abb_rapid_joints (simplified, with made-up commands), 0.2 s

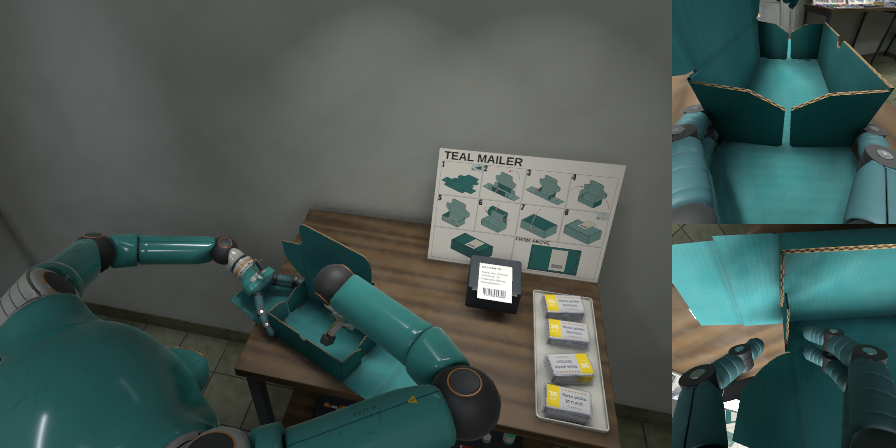R joints 97 59 -76 120 69 -79 -7, 489 -110 914, 36 5 -93, -4 100 4, 39, tips 0 -29 145, 12 27 147, -12 28 146. L joints 50 59 -50 88 141 -48 -5, 481 105 824, 5 -94 -34, -100 -4 -3, 126, tips 0 78 143, 12 -71 147, -12 -70 147. Torso joints 443. Base. Camera -24 -545 1791, 55 52 -65, 66 -75 -6
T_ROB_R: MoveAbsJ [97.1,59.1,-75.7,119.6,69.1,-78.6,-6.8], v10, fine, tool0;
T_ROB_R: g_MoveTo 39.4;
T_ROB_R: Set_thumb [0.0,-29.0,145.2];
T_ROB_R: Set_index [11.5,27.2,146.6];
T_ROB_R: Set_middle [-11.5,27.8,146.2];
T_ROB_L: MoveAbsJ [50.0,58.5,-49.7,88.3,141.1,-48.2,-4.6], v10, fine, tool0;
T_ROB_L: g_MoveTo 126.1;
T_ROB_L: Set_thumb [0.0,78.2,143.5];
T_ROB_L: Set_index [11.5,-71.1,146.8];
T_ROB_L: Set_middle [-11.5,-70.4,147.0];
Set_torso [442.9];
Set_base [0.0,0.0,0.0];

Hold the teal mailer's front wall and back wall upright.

T_ROB_R: MoveAbsJ [93.1,68.6,-71.1,120.1,77.9,-70.0,-16.7], v200, fine, tool0;
T_ROB_R: g_MoveTo 39.8;
T_ROB_R: Set_thumb [0.0,-29.4,145.2];
T_ROB_R: Set_index [11.5,27.7,146.6];
T_ROB_R: Set_middle [-11.5,28.0,146.2];
T_ROB_L: MoveAbsJ [49.9,58.7,-49.7,88.7,140.8,-47.6,-4.8], v10, fine, tool0;
T_ROB_L: g_MoveTo 116.7;
T_ROB_L: Set_thumb [0.0,56.1,150.7];
T_ROB_L: Set_index [11.5,-53.4,151.7];
T_ROB_L: Set_middle [-11.5,-45.5,151.9];
Set_base [0.0,-0.1,0.0];
